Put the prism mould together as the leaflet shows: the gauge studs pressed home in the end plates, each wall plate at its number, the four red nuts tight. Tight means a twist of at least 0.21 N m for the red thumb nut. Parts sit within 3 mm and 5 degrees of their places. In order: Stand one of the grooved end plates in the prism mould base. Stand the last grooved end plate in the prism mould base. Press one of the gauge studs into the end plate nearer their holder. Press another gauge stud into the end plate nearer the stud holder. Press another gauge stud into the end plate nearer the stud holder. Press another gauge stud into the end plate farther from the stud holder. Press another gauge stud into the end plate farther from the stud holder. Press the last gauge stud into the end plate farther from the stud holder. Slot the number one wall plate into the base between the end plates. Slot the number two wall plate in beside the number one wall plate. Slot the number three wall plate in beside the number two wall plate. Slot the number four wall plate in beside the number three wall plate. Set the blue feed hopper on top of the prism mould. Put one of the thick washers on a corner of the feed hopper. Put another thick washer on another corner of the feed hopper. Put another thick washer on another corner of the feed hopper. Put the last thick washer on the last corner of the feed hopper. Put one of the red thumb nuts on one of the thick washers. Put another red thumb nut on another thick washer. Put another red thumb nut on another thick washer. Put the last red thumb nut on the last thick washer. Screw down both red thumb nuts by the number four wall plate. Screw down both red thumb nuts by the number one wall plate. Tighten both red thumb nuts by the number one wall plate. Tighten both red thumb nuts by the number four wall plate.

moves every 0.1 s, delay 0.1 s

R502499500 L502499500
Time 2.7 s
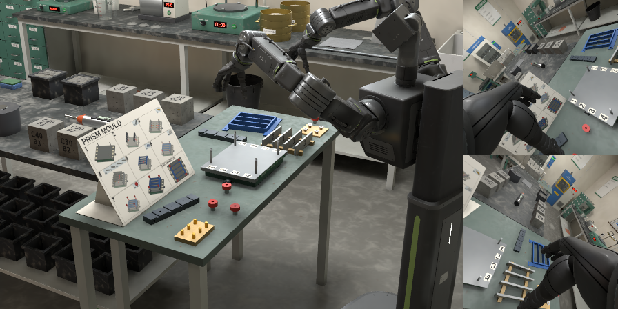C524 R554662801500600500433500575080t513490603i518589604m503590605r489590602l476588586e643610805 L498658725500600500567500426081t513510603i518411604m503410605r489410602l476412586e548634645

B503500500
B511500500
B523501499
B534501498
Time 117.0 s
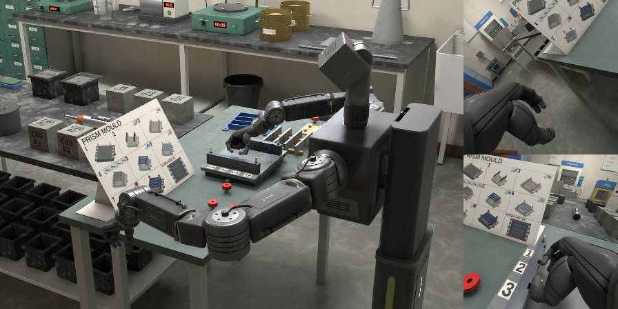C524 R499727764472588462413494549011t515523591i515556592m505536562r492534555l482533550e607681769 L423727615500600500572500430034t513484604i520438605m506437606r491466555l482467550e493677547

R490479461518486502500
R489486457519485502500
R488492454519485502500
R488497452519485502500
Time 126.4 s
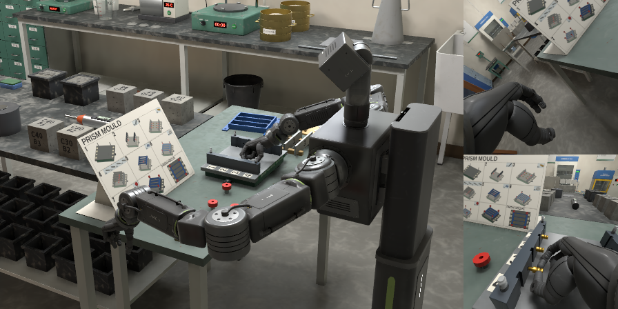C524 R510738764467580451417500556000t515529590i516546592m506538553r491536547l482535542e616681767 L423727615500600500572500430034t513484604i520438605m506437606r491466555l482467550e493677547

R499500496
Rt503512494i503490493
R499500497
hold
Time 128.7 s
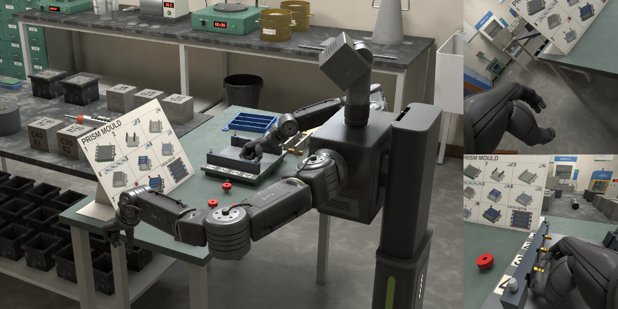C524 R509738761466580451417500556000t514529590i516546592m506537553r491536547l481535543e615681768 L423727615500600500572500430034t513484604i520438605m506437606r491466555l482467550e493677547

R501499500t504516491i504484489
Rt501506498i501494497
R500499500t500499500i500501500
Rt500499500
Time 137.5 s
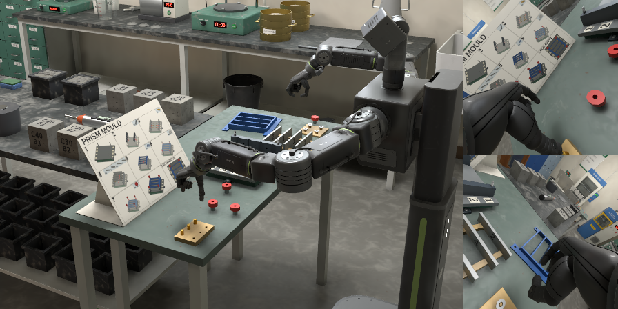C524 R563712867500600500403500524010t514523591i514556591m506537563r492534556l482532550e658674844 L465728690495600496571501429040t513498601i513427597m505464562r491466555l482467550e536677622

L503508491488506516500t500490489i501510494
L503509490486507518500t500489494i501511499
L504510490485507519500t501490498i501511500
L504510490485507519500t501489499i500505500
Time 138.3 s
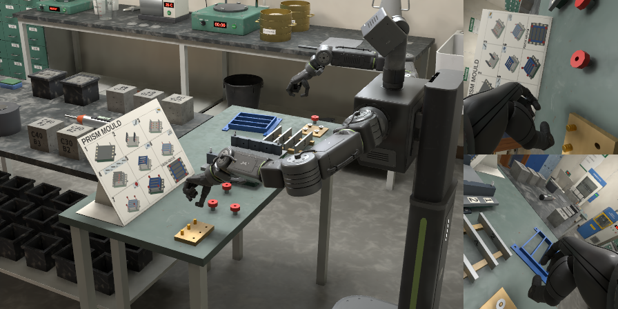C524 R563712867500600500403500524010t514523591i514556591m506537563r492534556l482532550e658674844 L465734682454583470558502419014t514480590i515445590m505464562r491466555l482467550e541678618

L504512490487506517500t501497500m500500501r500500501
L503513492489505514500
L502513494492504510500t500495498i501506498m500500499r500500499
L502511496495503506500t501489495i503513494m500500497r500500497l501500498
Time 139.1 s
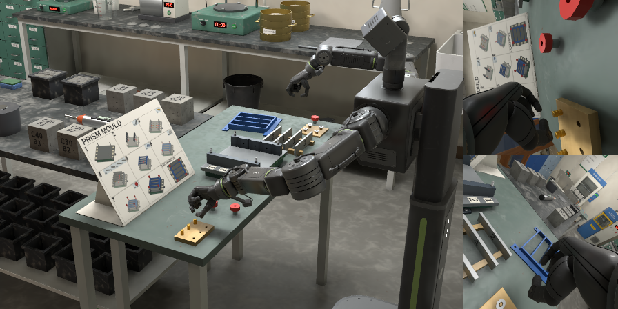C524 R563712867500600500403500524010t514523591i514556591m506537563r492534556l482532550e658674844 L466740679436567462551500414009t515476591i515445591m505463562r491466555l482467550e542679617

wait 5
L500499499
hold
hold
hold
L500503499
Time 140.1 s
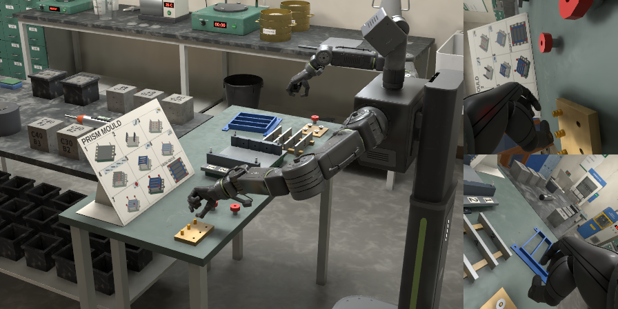C524 R563712867500600500403500524010t514523591i514556591m506537563r492534556l482532550e658674844 L466740679436567462551500414011t515477591i515444591m505463562r491466556l482467550e542679617

L501507498
L501512498499500500500
L501514498
L501513499
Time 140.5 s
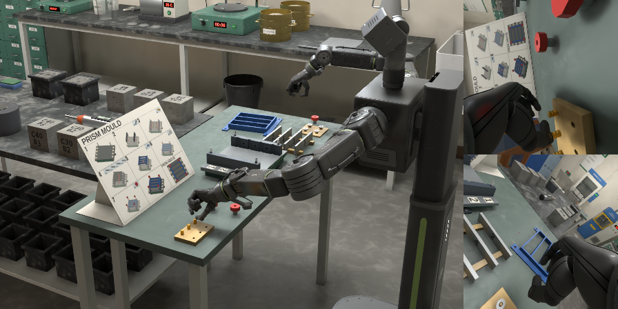C524 R563712867500600500403500524010t514523591i514556591m506537563r492534556l482532550e658674844 L466743678436567462551500414011t515477591i515444591m505463562r491466556l482467550e541680618

L501509499t500497499i500503500
L501505500t500495499i500505500
L501503499t500495500
Li501505500
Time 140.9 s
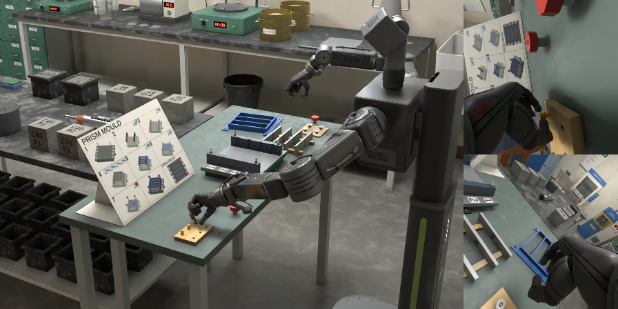C524 R563712867500600500403500524010t514523591i514556591m506537563r492534556l482532550e658674844 L466746678436567461551499414005t515473590i515448592m505464562r491466556l482467550e540681618

Li501505500
Li501505500
Lt500498500i500501500
Lt500500499i500502499r500500499l501500499
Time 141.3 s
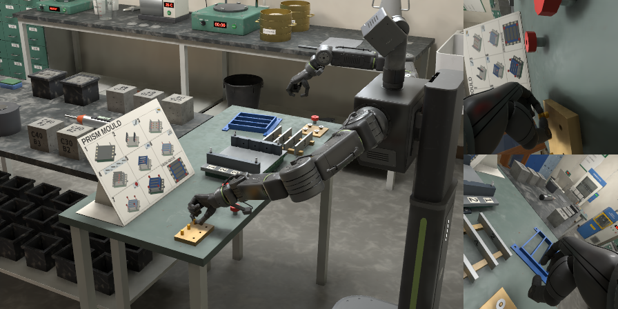C524 R564712867500600500403500524010t514523591i514556591m506537563r492534556l482532550e658674844 L466746678436567461551499414002t515472591i516452592m505464562r491466556l482467550e540681618

Lt500497497i500504497m500500498r500500498l501500498
Lt501495496i501506496m500500497r500500497
Li501505497l501500498
L500498500t501492496i501507496m500500497r500500498l500500498
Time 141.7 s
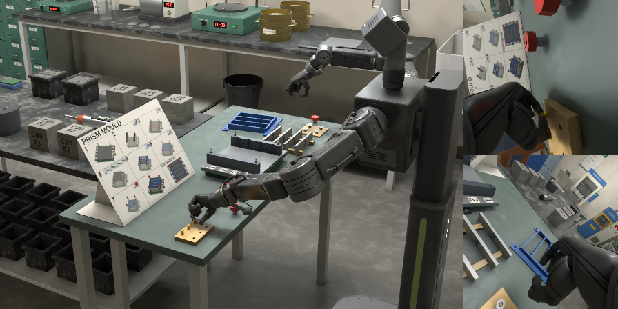C524 R563712867500600500403500524010t514523591i514556591m506537563r492534556l482532550e658674844 L466746678436567461551499414000t515471589i516453591m505463560r492466554l482467548e540681618

L501496500i502508496r500500498l500500498
L501491501t501490496i502510495m500500497r500500498l500500498
L502485502501500500500t501492497i502509496r500500498
L504478508503499498500t500496498i500506497m500500497r500500498l500499498
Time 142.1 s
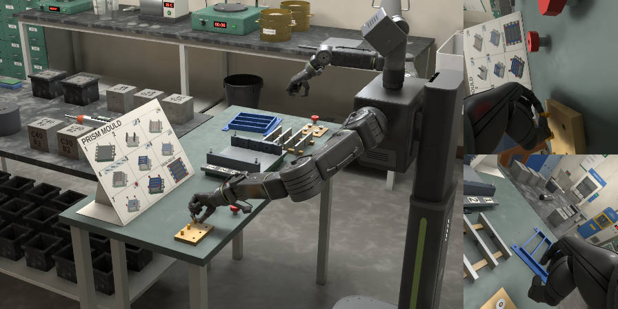C524 R563712867500600500403500524010t514523591i514556591m506537563r492534556l482532550e658674844 L466744679436567462551500414000t515470590i518453592m505463557r492466551l482467546e541681618

L507472518506498495500t501496498i499505497r500500498
L510470532509497491500m500500498r500499498l500499498
L513472547512495488500m500499498r500499498
L516474556515494485500e476502523
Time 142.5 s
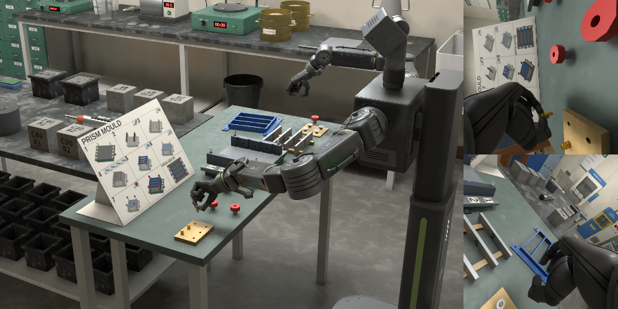C524 R564712867500600500403500524010t514523591i514556591m506537563r492534556l482532550e658674844 L469735688443575466554503416000t515471590i516454591m505463554r492466548l482466544e539680619

L518475561517494484500e473502528
L519476563517494483500t501494497i501506497r500499499l500499499
L519479563517494483500t501493497
L519483564518494483500t501491497i502508496
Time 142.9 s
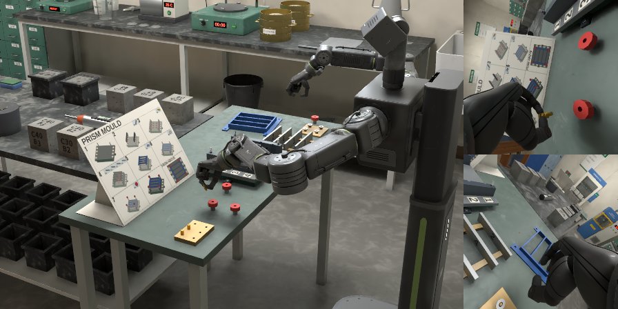C524 R563712867500600500403500524010t514523591i514556591m506537563r492534556l482532550e658674844 L475728709461590478561507421000t515471590i516454591m505462553r492465547l482465543e530681629

L519489565518493483500t501490496i502509495r500499500
L520493565518493483500t501489495i501510494
L520496566518493483500i498510493e478509543
L520498565518494483500t503487493i498512493e481509543
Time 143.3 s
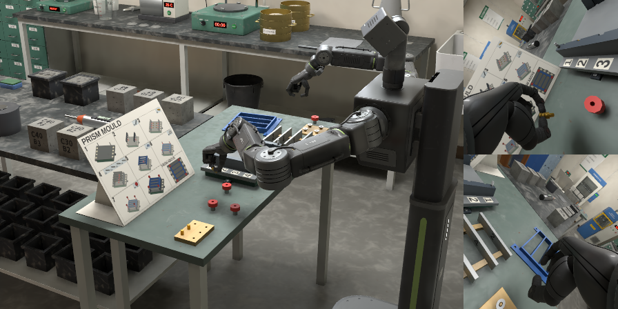C524 R563712867500600500403500524010t514523591i514556591m506537563r492534556l482532550e658674844 L482726731481598495569509429000t514470590i518454592m505462553r492464547l482465543e522684642

L520499566518494484500e484512543
L520500565518494484500e487515544
L520502565518493483500e490517545
L520504565518493483500e493518546
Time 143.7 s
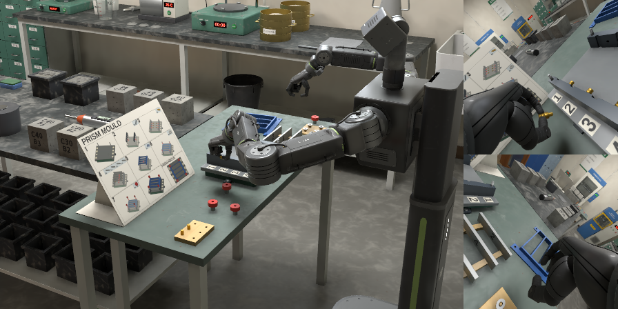C524 R564712867500600500403500524010t514523591i514556591m506537563r492534556l482532550e658674844 L489726754500599514576509436000t515470591i516454592m505462553r492464547l482465543e517688657

L520507564518493483500e496520546
L520510564518493484500
L519513564519493484500
L519515563518493484500
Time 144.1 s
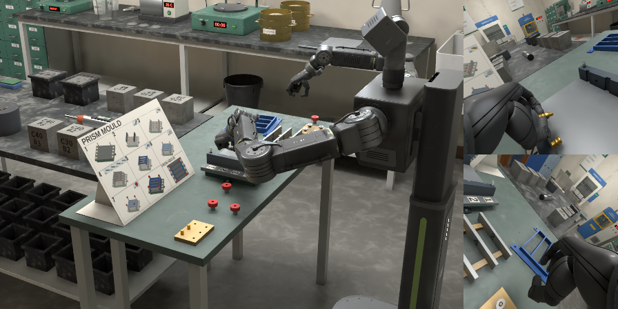C524 R564712868500600500403500524010t514523591i514556591m506537563r492534556l482532550e658674844 L496728777517592534583505444000t515470591i516454592m505462553r492464547l482465543e516695673

L519517560518493485500
L518518554516494487500
L515520544512495490500e513521535
L512519532508497493500
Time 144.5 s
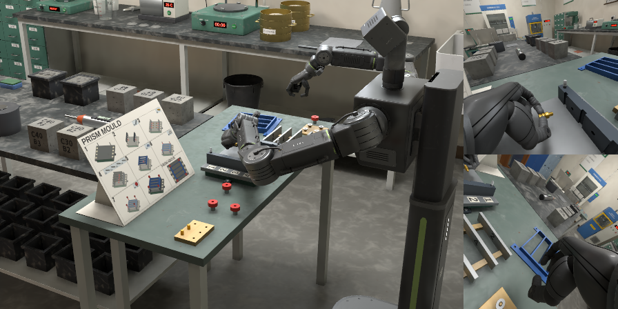C524 R564712868500600500403500524010t514523591i514556591m506537563r492534556l482532550e658674844 L502734796529581551587500450000t515470591i516454592m505462553r492464547l482465543e520704687

L508516519
L505511509
L502506503t502490495i502510493
Lt501493497i501507495m500500499r499500499
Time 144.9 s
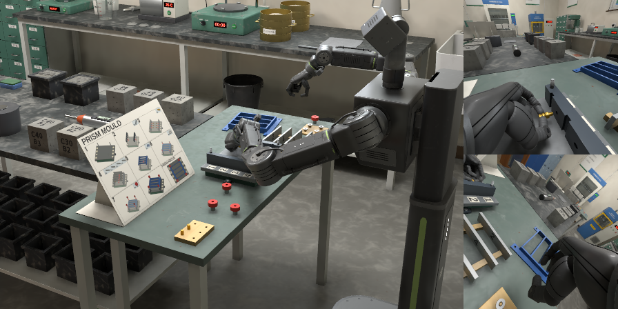C524 R564712868500600500403500524010t514523591i514556591m506537563r492534556l482532550e658673844 L504738802531578554587499451000t515470591i516454592m505462553r492464547l482465543e522706691

Lt501495498i501506496
hold
hold
hold
L501498499500499501500
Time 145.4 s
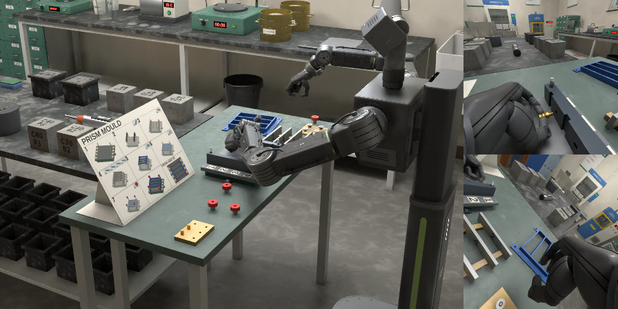C524 R564712868500600500403500524010t514523591i514556591m506537563r492534556l482532550e658673844 L504739802531578554587499451000t515471591i515454592m505462552r491464547l481465542e522706691

L502497499499499501500
L503497500499499501500
L503497501498499501500
L503498502
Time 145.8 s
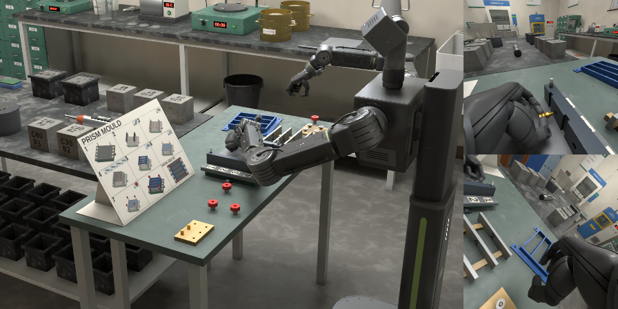C524 R564712868500600500403500524010t514523591i514556591m506537563r492534556l482532550e658673844 L504738802530579554588500452000t515471591i515454592m505462552r491464547l481465542e522706692

L503498503
L503499502
L502499501
L502499501
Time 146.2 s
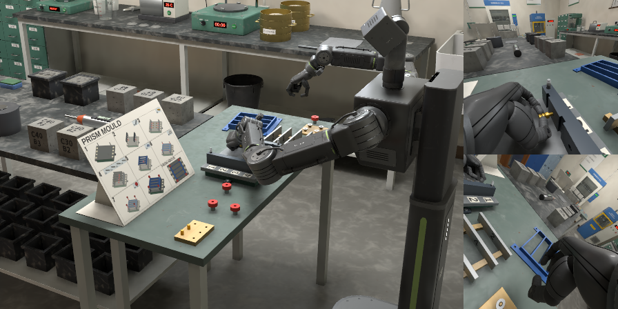C524 R564712867500600500403500524010t514523591i514556591m506537563r492534556l482532550e658673844 L505738803529580553588500453000t515471591i515454592m505462552r491464547l481465542e522706693

Lt501493497i501507496
Lt502492497i502508495
Lt502491496i502509494
Lt502490495i502510493
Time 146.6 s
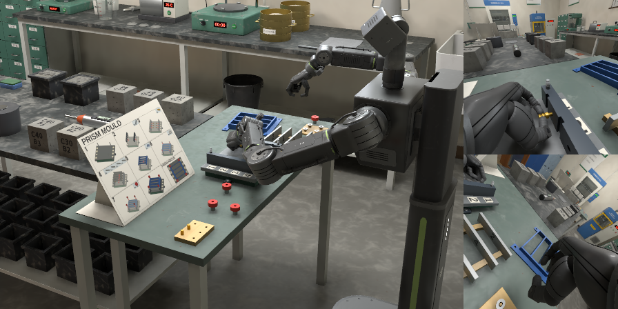C524 R563712867500600500403500524010t514523591i514556591m506537563r492534556l482532550e658673844 L505738804529580553588500453000t515471591i516454592m505462552r491464547l481465542e522706693

Lt501489495i501512492
Lt502488494i501513491
Lt503483490i503517487m500500501r500500501
Lt504479487i504520484
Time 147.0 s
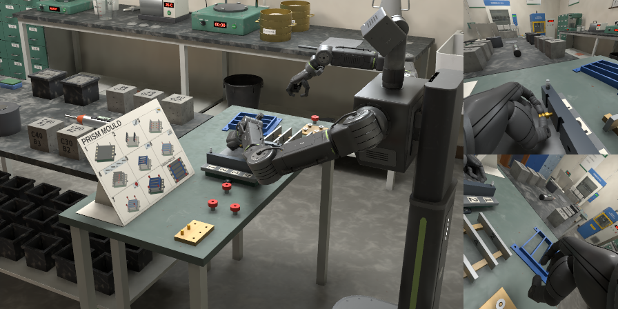C524 R564712867500600500403500524010t514523591i514556591m506537563r492534556l482532550e658673844 L505738804529580553588500453000t515470591i516454592m505462552r491464547l481465542e522706693

hold
L501500500t504479486i505520484r500499500
L502500501
L503500503
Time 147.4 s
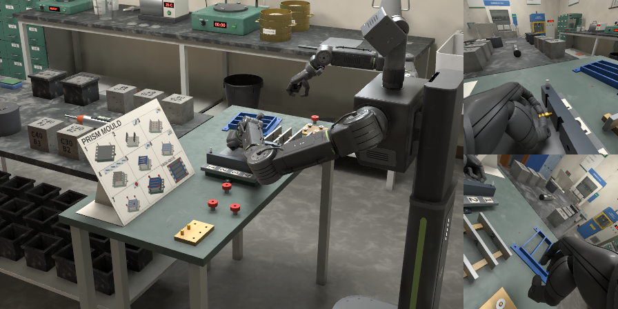C524 R564712867500600500403500524010t514523591i514556591m506537563r492534556l482532550e658673844 L505738804529580553588500453000t515470591i515454592m505462553r491464547l481465543e522706694

L504499504
L505499505
L506499506
hold
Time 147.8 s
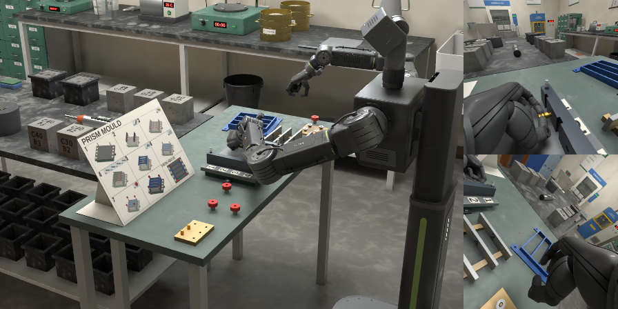C524 R563712867500600500403500524010t514523591i514556591m506537563r492534556l482532550e658674844 L506738804529580553588500453000t514470590i515453592m505462553r491463547l481465543e523706694

L505499505
hold
hold
L505500505
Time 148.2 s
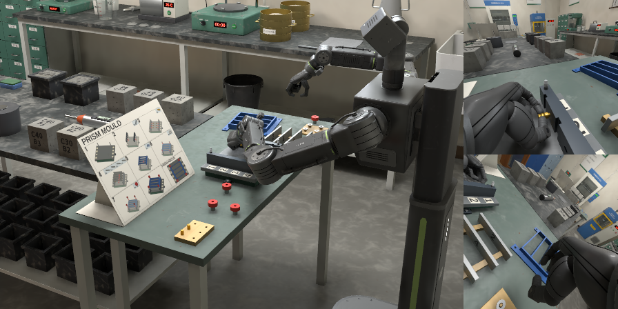C524 R563712867500600500403500524010t514523591i514556591m506537563r492534556l482532550e658673844 L506738804529580553588500453000t514470590i515453592m505462553r491463547l481465543e523706695

L505501505
hold
L504500503
L505499503
L505498502
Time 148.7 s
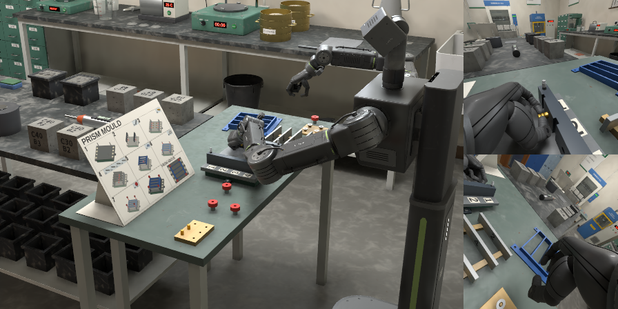C524 R563712867500600500403500524010t514523591i514556591m506537563r492534556l482532550e658673844 L506738805529580553588500453000t514470590i515453592m505462553r491463547l481465543e523706695

hold
hold
L505499503
hold
hold
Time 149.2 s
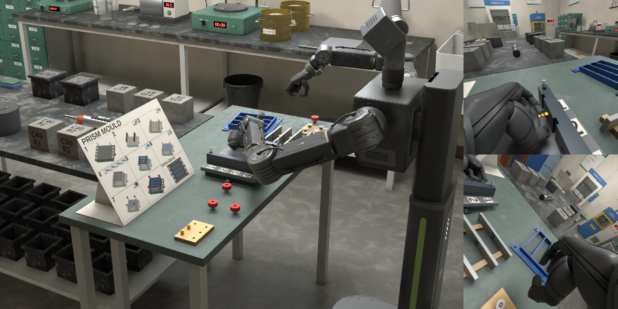C524 R563712867500600500403500524010t514523591i514556591m506537563r492534556l482532550e659673844 L506738805529580553588500453000t514470590i515453592m505462553r491463547l481465543e523706695

hold
L503499501
L502500500
L501500498
L501500497t503484491i504517488
L501500497t501494498i501506497
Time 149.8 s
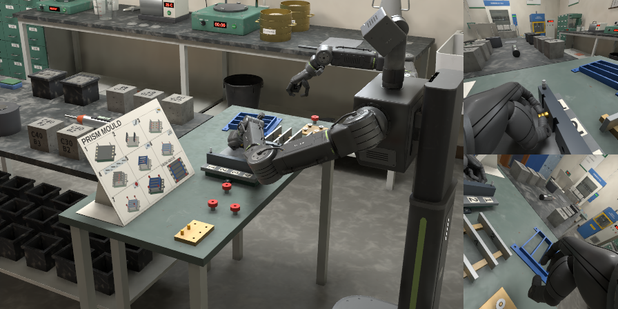C524 R564712868500600500403500524010t514523591i514556591m506537563r492534556l482532550e659673844 L506738805529580553588500453000t515470590i515453592m505462553r491463547l481465543e523706695

Lt500501500i500499500
Lt500502500
Lt500503500i500498500
Lt500503500i500498500
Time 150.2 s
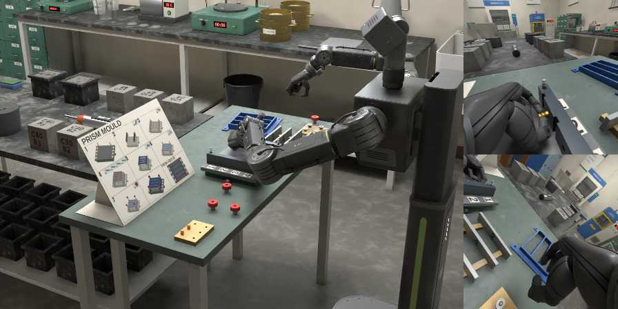C524 R564712868500600500403500524010t514523591i514556591m506537563r492534556l482532550e659673844 L506738805529580553588500452003t515472591i515451593m505462553r491463547l481465543e523707694

Lt499506500i499494499m500500501r500501501l500501501
Li499492499m500501505
Lt500503500i499494499m500500505r500501503l501502504
Li500498500m500500505r500501506
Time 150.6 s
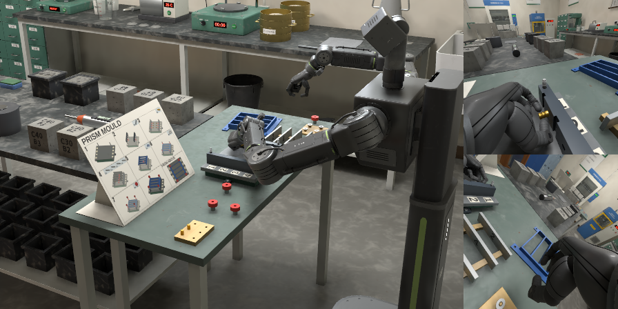C524 R564712868500600500403500524010t514523591i514556591m506537563r492534556l482532550e658673844 L507738805529580553588500453011t514477591i514444592m505463557r491465549l482466544e523707694

Lm500500505r500501505l501501505
Li500501500r500500503
Lr500500502
Ll500500501
Ll500500501
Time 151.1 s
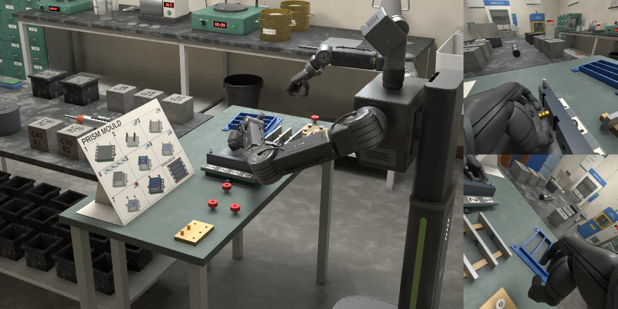C524 R564712868500600500403500524010t514523591i514556591m506537563r492534556l482532550e658673844 L506738805529580553588500453011t515477591i514444592m505463562r491466555l482467550e523707694

Lr500501501
hold
L500497498
L499492496
L497485491499500501500
L494479482498501503500
L490477470495502506500e487482478
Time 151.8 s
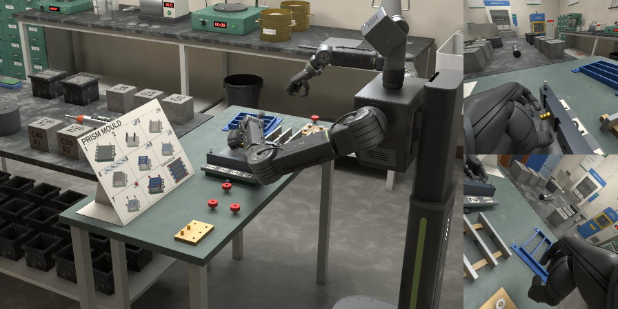C524 R564712868500600500403500524010t514523591i514556591m506537563r492534556l482532550e658673844 L506735803529580552588500453011t515477591i514444592m505463562r491466556l482467550e522705692

L486479457491504509500e485478468
L483482446488505511500e486476461
L480485439485506513500e489477456
L480487435484507514500e491475455
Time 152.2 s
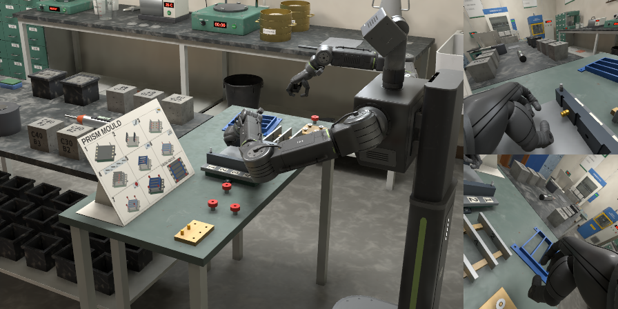C524 R564712868500600500403500524010t514523591i514556591m506537563r492534556l482532550e658674844 L501729789522587543586504449011t515477591i514444592m505463562r491466556l482467550e517698680

L480489434484507514500e494475454
L480490434484507515500
L479493433484506515500
L479495433483506515500
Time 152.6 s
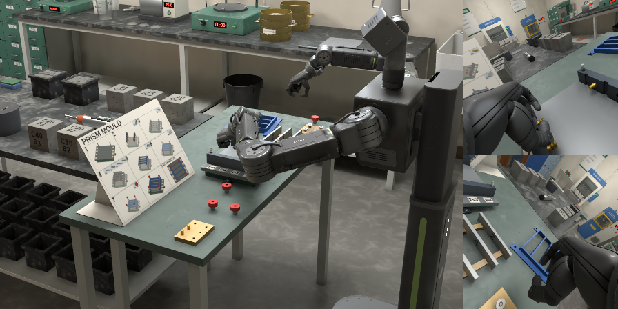C524 R564712868500600500403500524010t514523591i514556591m506537563r492534556l482532550e658674844 L493726767508596526581509442011t515477591i514444592m505463562r491466556l482467550e516690664

L479497433483506515500
L480498433483507514500
L480500433484507514500
L480500433484507515500
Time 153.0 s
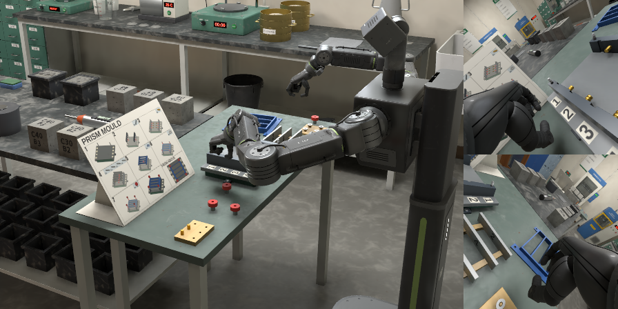C524 R564712867500600500403500524010t514523591i514556591m506537563r492534556l482532550e658674844 L486725745493599508575511434011t515477591i514444592m505463562r491466556l482467550e519686649

L480500433484506515500e519485456
L480501433483506515500
L480502433483506515500
L480506434484506515500
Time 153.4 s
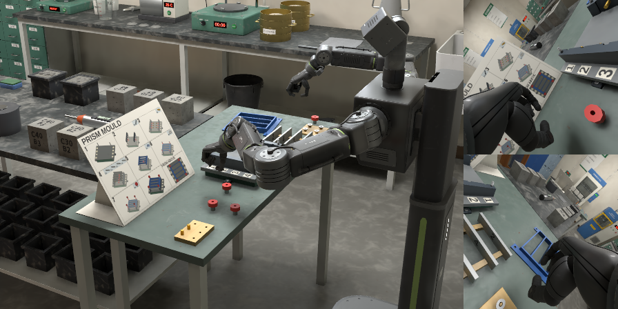C524 R564712867500600500403500524010t514523591i514556591m506537563r492534556l482532550e658674844 L478725722475596491567511427011t515477591i514444592m505463562r491466556l482467550e526681634

L480510435484506515500
L481515436484506514500
L481518436484506514500
L481521436484506515500
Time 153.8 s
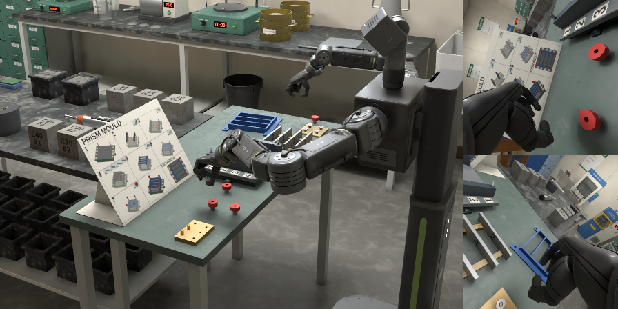C524 R564712867500600500403500524010t514523591i514556591m506537563r492534556l482532550e658674844 L471728701458588477560508421011t515477591i514444592m505463562r491466556l482467550e535679623

L481522436484506515500
L483522440485505514500
L485522447487505513500
L489520459490504510500
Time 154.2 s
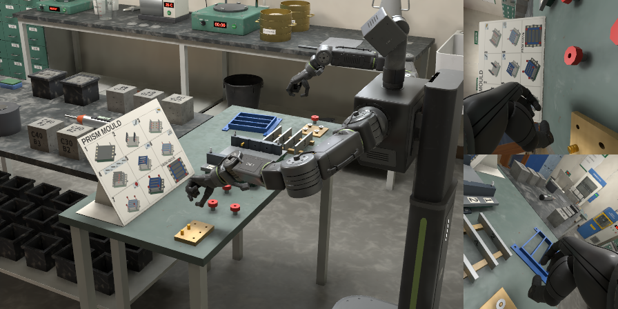C524 R564712867500600500403500524010t514523591i514556591m506537563r492534556l482532550e658674844 L464735680443574466554503416011t515477591i514444592m505463562r491466556l482467550e542678616

L493516473493503507500
L496511485
hold
hold
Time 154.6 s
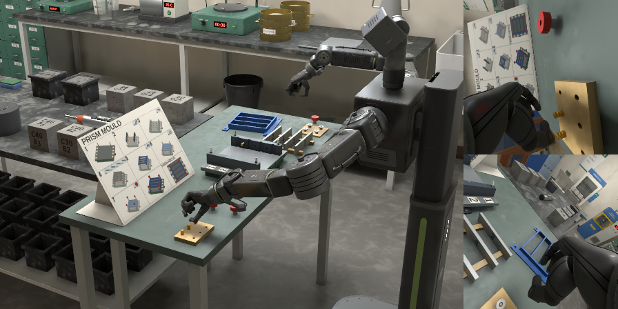C524 R563712867500600500403500524010t514523591i514556591m506537563r492534556l482532550e658674844 L461740671436567462551500414011t515477591i514444592m505463562r491466556l482467550e544678615

hold
hold
L502505500
L502511500
L503514500
